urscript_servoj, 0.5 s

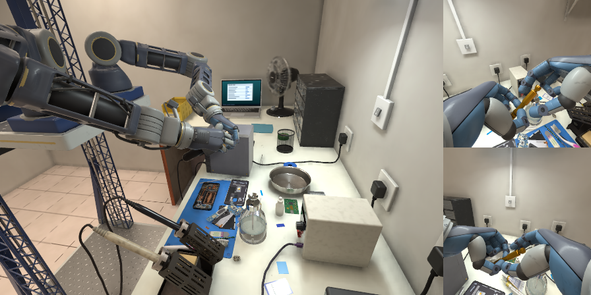R joints 63 80 54 122 -25 -24 -7, 689 -107 255, 18 72 -67, 98 -13 12, 27, tips 13 20 104, 20 59 105, 5 59 105, -9 34 55. L joints 43 103 73 116 26 -41 -63, 695 -90 228, 0 -69 -72, -100 -1 1, 1, tips 15 -27 90, 16 -44 91, 6 -37 53, -9 -36 47. Torso joints 723. Camera 813 -630 516, -21 87 -45, 98 20 -6
servoj([1.0912, 1.3983, 0.9355, 2.1353, -0.4366, -0.4205, -0.1287]) # right
rq_move(171) # right
set_thumb([0.013, 0.020, 0.104]) # right
set_index([0.020, 0.059, 0.105]) # right
set_middle([0.005, 0.059, 0.105]) # right
set_ring([-0.009, 0.034, 0.055]) # right
servoj([0.7436, 1.7981, 1.2725, 2.0183, 0.4547, -0.7137, -1.1073]) # left
rq_move(252) # left
set_thumb([0.015, -0.027, 0.090]) # left
set_index([0.016, -0.044, 0.091]) # left
set_middle([0.006, -0.037, 0.053]) # left
set_ring([-0.009, -0.036, 0.047]) # left
set_torso([0.723])

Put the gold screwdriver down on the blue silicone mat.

servoj([1.2554, 1.3244, 1.0234, 2.1552, -0.4702, -0.2549, -0.0879]) # right
rq_move(170) # right
set_middle([0.005, 0.060, 0.105]) # right
set_ring([-0.009, 0.033, 0.055]) # right
rq_move(255) # left
set_thumb([0.016, -0.035, 0.087]) # left
set_index([0.017, -0.037, 0.087]) # left
set_ring([-0.008, -0.035, 0.048]) # left
